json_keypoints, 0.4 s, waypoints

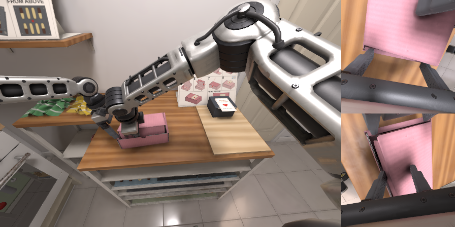R 458 72 101, 38 -1 -92, 92 -1 38, 50. L 499 161 81, 0 -21 -98, -100 0 0, 98. Base. Head -10 42. Camera 120 -15 467, 73 -13 -67, -17 -98 0
{"right": {"points": [412.4, 73.7, 212.3, 425.8, 72.6, 88.1, 490.3, 72.2, 114.7]}, "left": {"points": [499.0, 186.1, 198.7, 440.3, 161.0, 81.3, 558.0, 161.1, 81.4]}, "base": [0.0, 0.0, 0.000], "head": [-0.174, 0.734]}

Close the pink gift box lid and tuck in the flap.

{"right": {"points": [433.7, 73.9, 194.7, 401.4, 72.9, 70.8, 490.5, 72.1, 79.9]}, "left": {"points": [497.4, 186.9, 187.2, 437.7, 163.7, 69.7, 555.8, 163.7, 69.1]}}
